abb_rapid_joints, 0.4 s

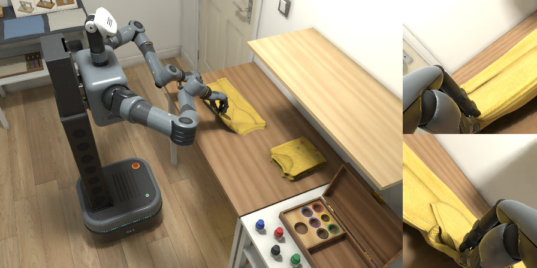R joints 69 78 -82 135 32 -74 81, 544 -181 105, 14 -21 -97, 99 5 13, 0, tips 16 39 124, 24 51 125, 6 52 126, -13 48 121. L joints 62 57 -89 127 6 -84 108, 541 76 52, 34 4 -94, -93 -12 -34, 0, tips 15 -37 124, 24 -50 125, 6 -50 125, -13 -48 121. Torso joints 511. Base. Camera -90 -1329 1300, 29 63 -72, 92 -40 3
T_ROB_R: MoveAbsJ [68.6,78.3,-82.1,135.0,32.1,-73.7,80.7], vmax, fine, tool0;
T_ROB_R: g_MoveTo 0.0;
T_ROB_R: Set_thumb [16.1,38.9,124.0];
T_ROB_R: Set_index [23.9,51.4,124.5];
T_ROB_R: Set_middle [5.6,51.6,126.1];
T_ROB_R: Set_ring [-12.6,47.6,121.0];
T_ROB_L: MoveAbsJ [62.4,56.7,-89.4,127.3,6.3,-84.4,107.6], vmax, fine, tool0;
T_ROB_L: g_MoveTo 0.0;
T_ROB_L: Set_thumb [15.5,-37.0,124.0];
T_ROB_L: Set_index [23.7,-50.2,124.9];
T_ROB_L: Set_middle [5.6,-50.2,125.2];
T_ROB_L: Set_ring [-12.6,-48.0,121.4];
Set_torso [511.2];
Set_base [0.0,0.0,0.0];

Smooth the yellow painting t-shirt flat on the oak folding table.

T_ROB_R: MoveAbsJ [71.6,76.1,-80.6,130.2,41.0,-72.7,74.6], vmax, fine, tool0;
T_ROB_R: g_MoveTo 0.4;
T_ROB_R: Set_thumb [22.8,77.9,102.6];
T_ROB_R: Set_index [21.9,30.5,113.6];
T_ROB_R: Set_middle [5.6,36.6,117.8];
T_ROB_R: Set_ring [-13.1,48.0,120.9];
T_ROB_L: MoveAbsJ [65.1,58.6,-86.3,126.7,17.5,-79.3,102.4], vmax, fine, tool0;
T_ROB_L: Set_thumb [22.7,-76.7,102.5];
T_ROB_L: Set_index [21.8,-25.4,112.1];
T_ROB_L: Set_middle [5.6,-37.7,117.5];
T_ROB_L: Set_ring [-12.2,-47.9,121.4];
